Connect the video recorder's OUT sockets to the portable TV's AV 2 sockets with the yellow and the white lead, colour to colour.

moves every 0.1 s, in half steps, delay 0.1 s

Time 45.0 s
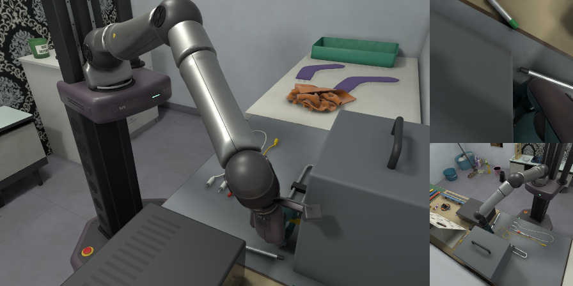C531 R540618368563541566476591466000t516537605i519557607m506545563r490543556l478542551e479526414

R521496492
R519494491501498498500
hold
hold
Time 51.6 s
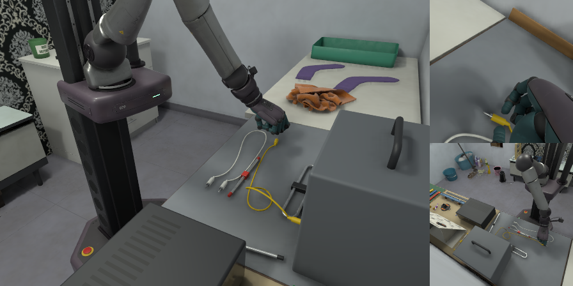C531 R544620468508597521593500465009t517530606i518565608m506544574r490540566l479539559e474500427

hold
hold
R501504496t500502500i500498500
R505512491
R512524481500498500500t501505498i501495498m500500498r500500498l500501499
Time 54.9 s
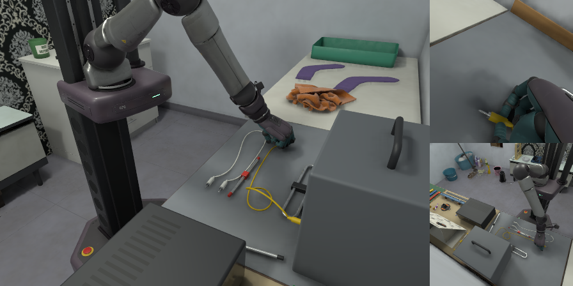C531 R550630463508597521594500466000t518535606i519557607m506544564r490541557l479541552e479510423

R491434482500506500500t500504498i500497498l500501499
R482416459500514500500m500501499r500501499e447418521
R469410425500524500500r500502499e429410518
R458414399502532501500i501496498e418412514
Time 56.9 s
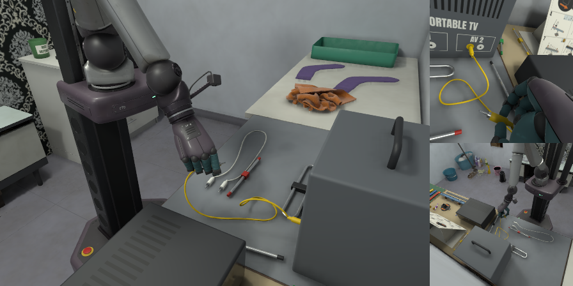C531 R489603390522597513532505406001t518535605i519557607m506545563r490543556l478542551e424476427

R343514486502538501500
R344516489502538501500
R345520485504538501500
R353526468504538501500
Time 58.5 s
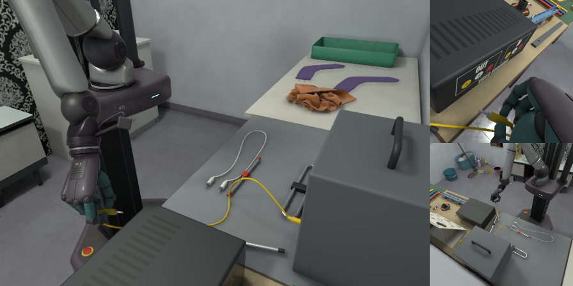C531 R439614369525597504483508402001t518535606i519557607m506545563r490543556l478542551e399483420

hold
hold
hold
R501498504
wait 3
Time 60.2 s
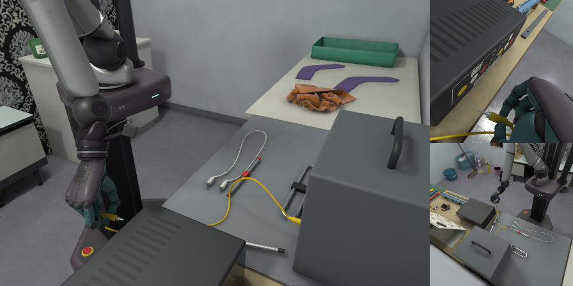C531 R441617367525597500462510408001t518535606i519557607m506545563r490543556l478542551e408485416

R519512485501530503500
R522510484501522503500
R523506486
R518504491
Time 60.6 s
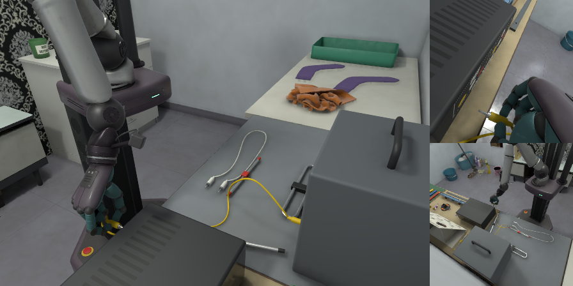C531 R443619364524597497449510415001t518535606i519557607m506545563r490543556l478542551e415486413

hold
hold
R499498502
hold
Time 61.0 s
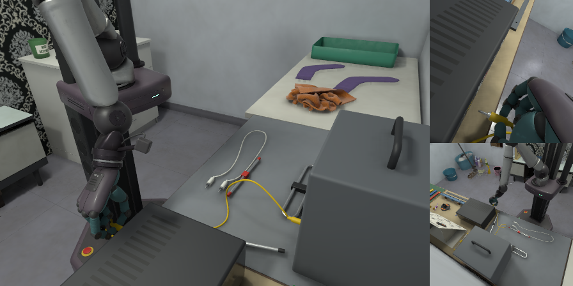C531 R445619364523597497447510416001t518535606i519557607m506545563r490543556l478542551e416487412

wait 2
R503498499501502498500
R508498496
R513498493
R515498492498502499500
R518498491
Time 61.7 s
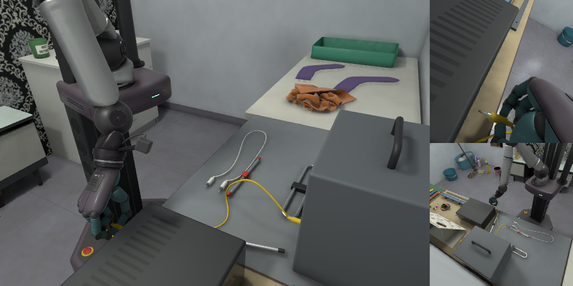C531 R446619363524597497447511416001t518535606i519557607m506545563r490543556l478542551e417487412

R518498491e504506493
R515498492
R513498493t501504499i500495498
hold
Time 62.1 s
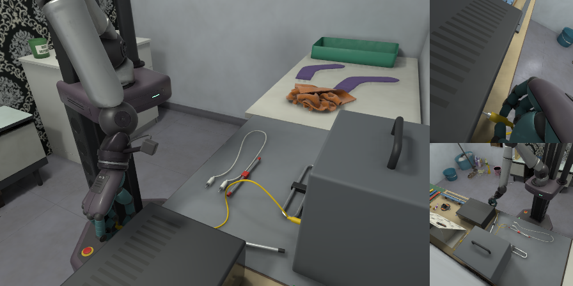C531 R449619361524597496446510416001t518535606i519557607m506545563r490543556l478542551e418488411

Rt502505498i501495498
Rt502506497i501494497
Rt502508497i501493497
Rt502508497i501492496
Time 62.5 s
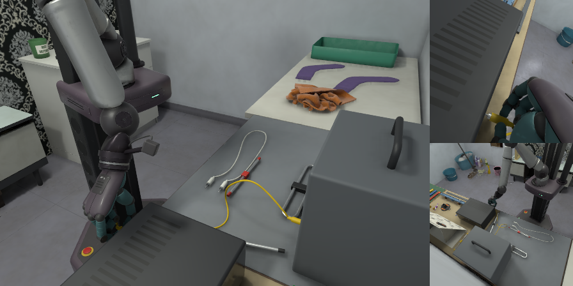C531 R449619361524597496446510416001t518535606i519557608m506545563r490543556l478542551e418488411

Rt503509496i502491495
R504500501t503512494i503488493
R506500500t504520488i504482487m500500501r500500501
R509500499t504522485i505480485
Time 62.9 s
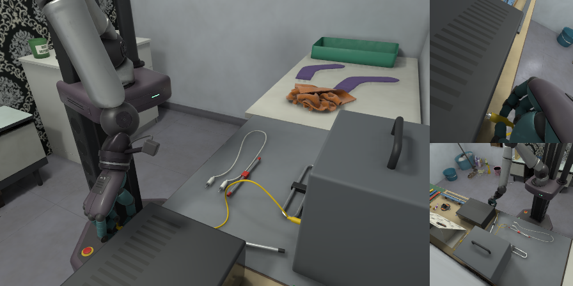C531 R449619361524597496446510416000t518536606i519556607m506545563r490543556l478542551e418488411

R514500496t504523485i505479485
R518500495r500500499
R521500492m500500499
R523500493
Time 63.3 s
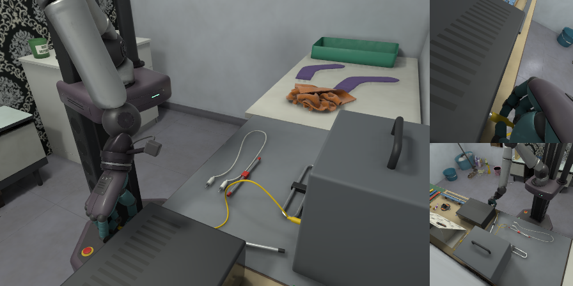C531 R451619360524597496446510417000t517537605i519556607m506545563r490543556l478542551e419489411

R526498491
R521498492
R521498494
hold
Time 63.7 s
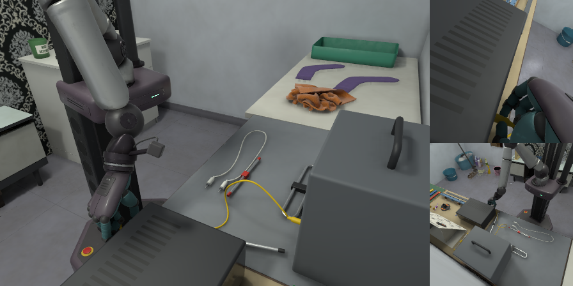C531 R452619360524597496445510417000t516537605i519556608m506545562r490543556l478542551e420489410

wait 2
R514500496
R511500499
R504500501
R498500506
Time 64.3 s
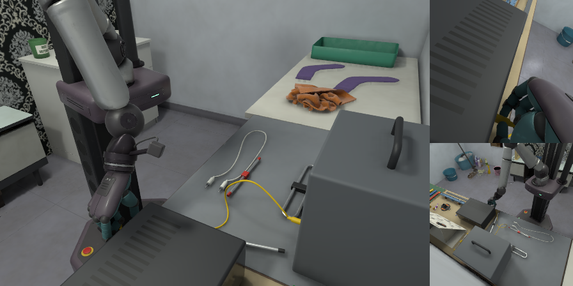C531 R452619360524597496446510417000t516537605i519556608m506545562r490543556l478542551e420489410

R496500507
R496500507
R496500507
Rt503522485
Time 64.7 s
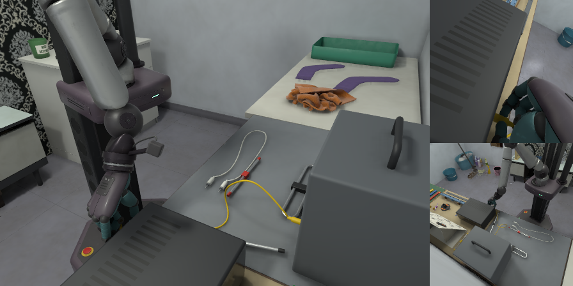C531 R451619360524597496446510416000t518537605i519556607m506545562r490543556l478542551e419489411

hold
hold
Rt501512493i502488493
R499502504t501500500i500499500
Rt500498500i499501500
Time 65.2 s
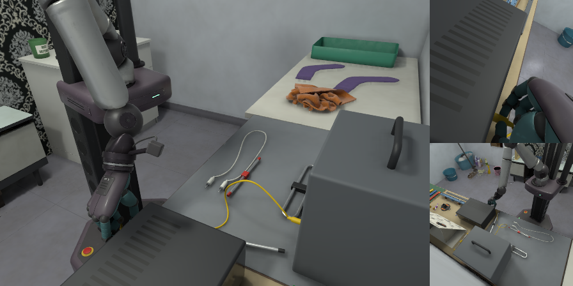C531 R451619360524597496446510416000t518537606i522557608m506545562r490543556l478542551e419488411

Rt499496500i497503499
R501500503t499494500i498506499m500499503r500499502l500499501
Rt499493501i498507500m500499506r500497503l501497503
R497492503t500497501r500498506l500499504
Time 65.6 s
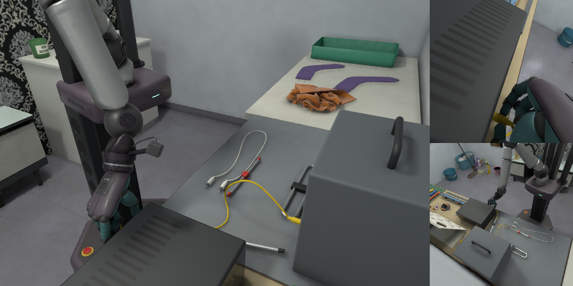C531 R451620360524597496446510416007t517531606i518562607m506544564r490542557l478541551e419489411

R490484505i500501500m500500506r500499504l500499503
R479468512t500501500m500500506l500501504
R469454520r500500502l501499504
R460438534m500500503l501499504
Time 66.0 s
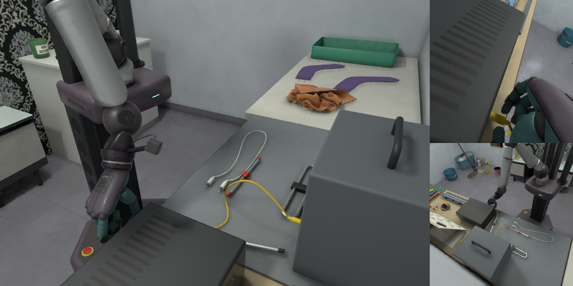C531 R450617361524597496446510416010t517529606i518565608m506544572r490540562l478540556e418485414

R456428547r500500502
R457428551r500500502
R462434549r500500502
R471450539r500500502
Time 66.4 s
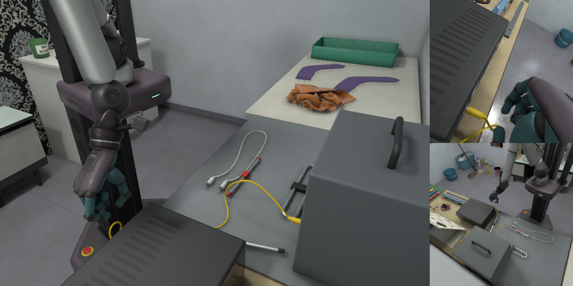C531 R443606368524597496446510416010t517530606i518565608m506544574r490540564l479539559e416476428

R479466527
R487480515
R493490508
Re492498504
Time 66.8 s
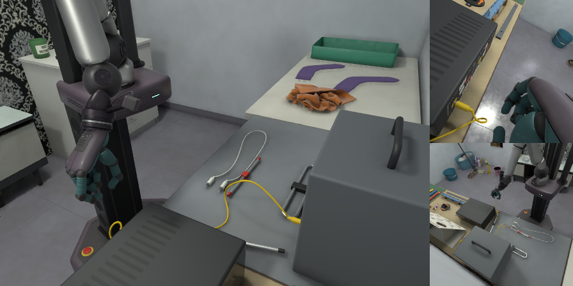C531 R440601372524597496446510416010t517530606i518565608m506544574r490540566l479539560e416472434

hold
hold
hold
hold
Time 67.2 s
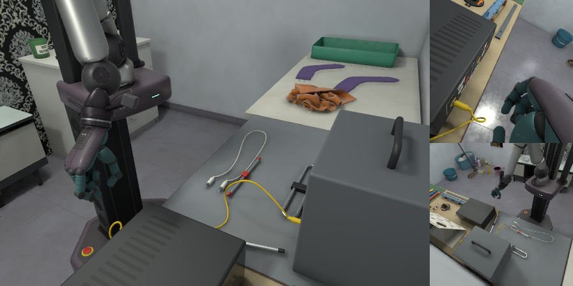C531 R440601372524597496446510416010t517530606i518565608m506544574r490540566l479539560e415472434

hold
Rt501497504i499504506
Rt500486514i497516515
Rt501471517i497531516
Rt499466512i499534508
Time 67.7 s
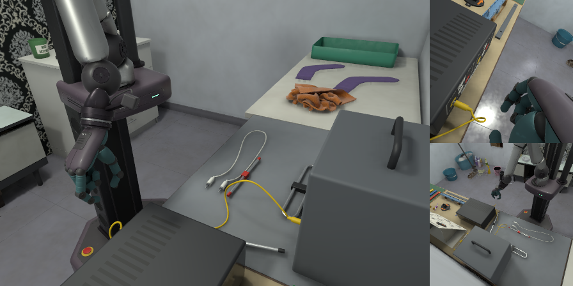C531 R440601372524597496446510416033t518515620i515583623m506544574r490540566l479539560e415472434

Rt498473503
Ri501509498
Rt498495498
hold
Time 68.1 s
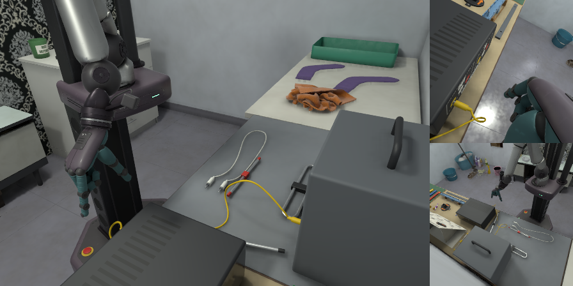C531 R440601372524597496446510416070t516489623i515603625m506544574r490540566l479539560e415472434

Rt499499500
R499500502t500513501i500492500
R503500505499496502500t500518502i500489501
R508498513498492506500t500515501i500489500
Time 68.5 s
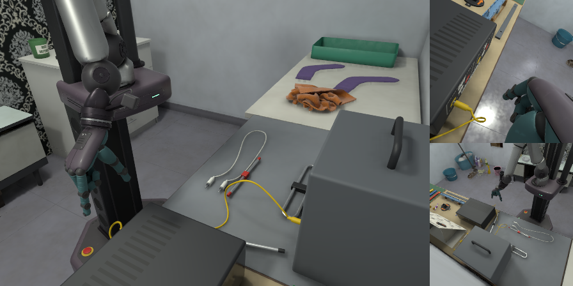C531 R440601372524597496446510416055t515499624i515594626m506544574r490540566l479539560e415472434

R516498524496484511500t500512500i500490500
R525498535495478517500t500512500i500490500
R534498544491470522500t500513500i500489500
R542498553490464526500t500511500i500489500
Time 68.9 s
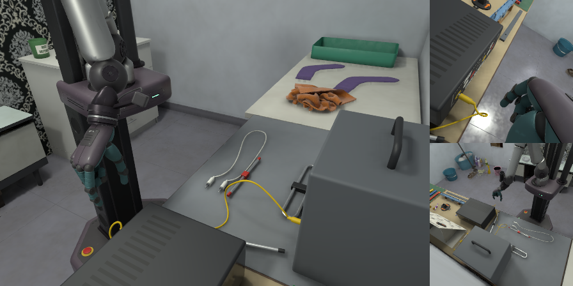C531 R443601377517599496455504411033t515515625i515581626m506544574r490540566l479539560e417471435

R545498558489460528500t500509500i500488500
R544498560489460528500t500508500i500487500
R544498560489460528500t500508500i500494500
R546498561488460530500t500504500i500495500
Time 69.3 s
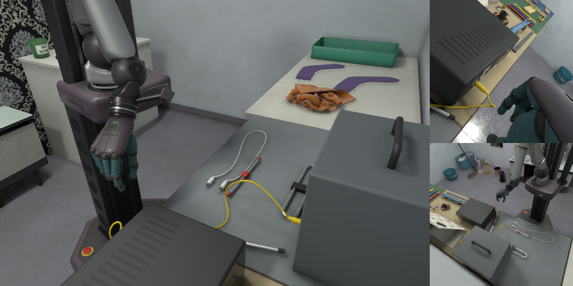C531 R450601385503600492475493403015t515525625i515567626m506544574r490540566l479539560e422471436

R546500561490460531500t500500499i500497499
R546500561490458531500t500504498i500492498m500500499r500500499l500500499
R545502558490458531500t500502500i500499500m500499500r499500500l500500501e537510489
R545502556488458530500l500500501e540512485
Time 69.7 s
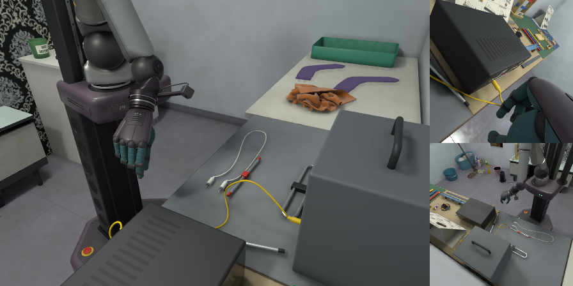C531 R457601394489598486498486401009t515529624i515562625m507544574r490540565l479539559e428472436

R546502554488458530500m500500501r500500501e545516483
R545504552489460528500
R546504548489460528500l500500499
R545508544489460528500
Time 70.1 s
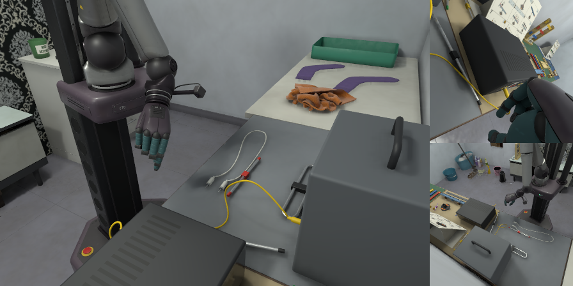C531 R464601402477595477522482404010t515529624i516564626m507543575r490540566l479539560e435474433

R546508542488458530500
R547510538488458530500
R547510536488458530500
R546510533488460530500
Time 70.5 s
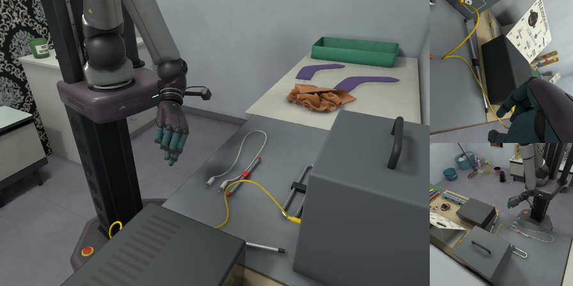C531 R471602407469588465546482413010t515529624i516564626m507544575r490540566l478539559e445478431

R547512531488460530500
R545512531490460531500
R545514529491458529500
R547518530489458528500
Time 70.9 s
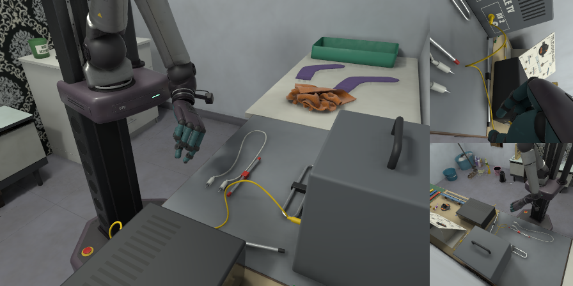C531 R478604411464580453566487426010t515529624i516564626m507544575r490540566l478539559e454482431

R549524532489458528500
R551534533489460528500e573550496
R552548533490464526500e580562494
R549554532491470522500e580568494
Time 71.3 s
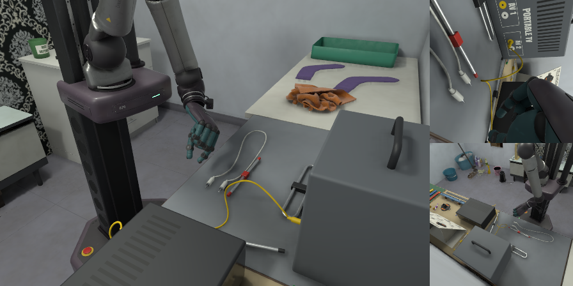C531 R486608416463572441582495443010t515529624i516564626m507544575r490540566l478539559e465489430

R538550525493478517500
R526538519496484511500
R513522511
hold
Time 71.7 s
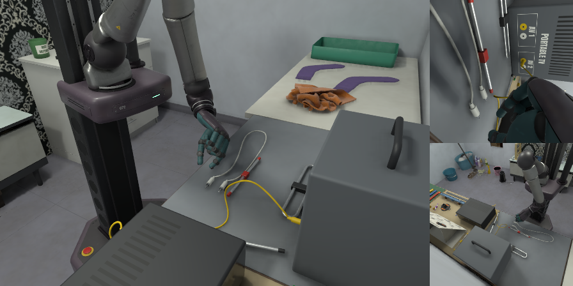C531 R492615419464567435588500452010t515529624i516564626m507544575r490540566l478539559e474497430

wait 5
R496500499
hold
hold
R496498499
hold
hold
hold
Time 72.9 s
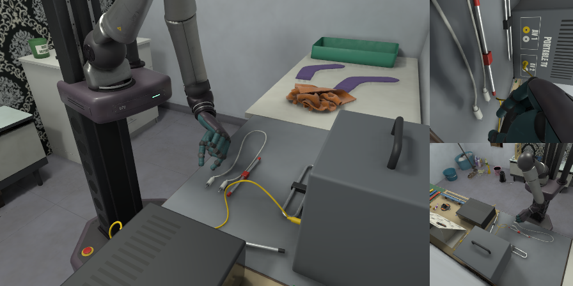C531 R492616419465567435588500452010t515529624i516564626m507544575r490540566l478539559e474498430

R501506496
R502514494500498500500
R508528488500496500500
R509540484498492499500
R509544484
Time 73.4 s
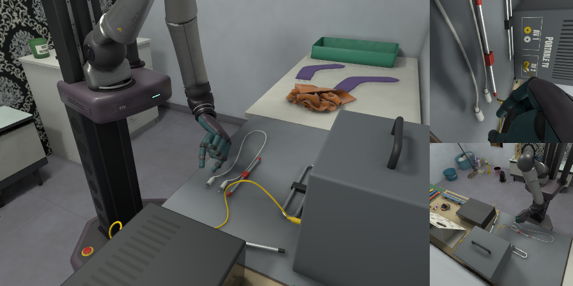C531 R493618418465567435588500453010t515529624i516564626m507544575r490540566l478539559e476501429

R506542489
R504534495
R501526498501498498500
hold
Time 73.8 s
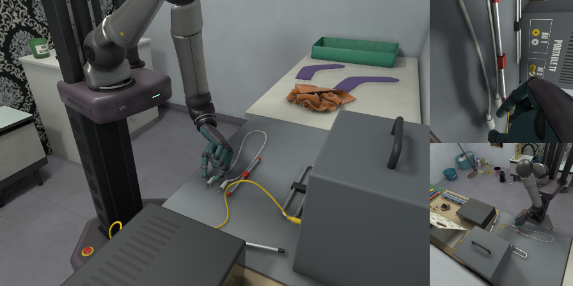C531 R494625416467567433590500456010t515529624i516564626m507544575r490540566l478539559e480507427

hold
hold
Rt500505500i500494500
hold
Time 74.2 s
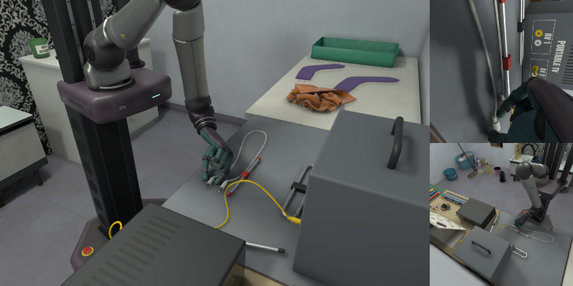C531 R494626416468567433590499456009t515530625i515564626m507544575r490540566l478539559e480508427

Rt500505500i500493500
Rt500505500i501493500
Rt500505500i501492499
R496502499t500501500
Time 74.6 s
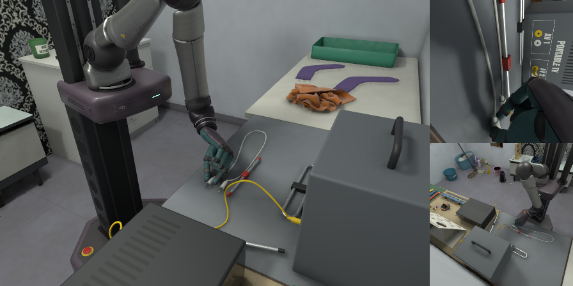C531 R495626416468567433590499456001t515535625i516558627m507544575r490540566l478539559e480508427

Rt501505498i502492497m500500499r500500499
Rt501510497i502488496m500500497r500500497l501501498
Rt502513496i503486495
Rm500500497r500500497l501500497
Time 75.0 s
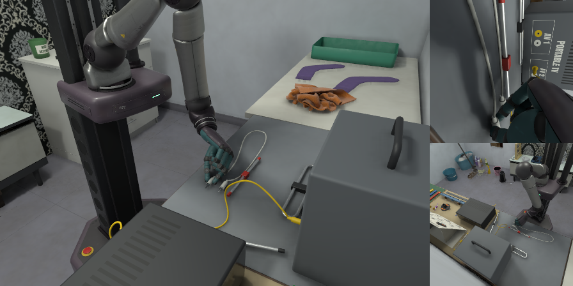C531 R495626416468567433590499456000t515536625i516557626m507544572r490540564l479540558e480508427

Ri502485495m500500497r500500497l500500498
Rt501512496i502485495m500500497r500500497l500500498
Rm500500497r500500497l500500498
hold
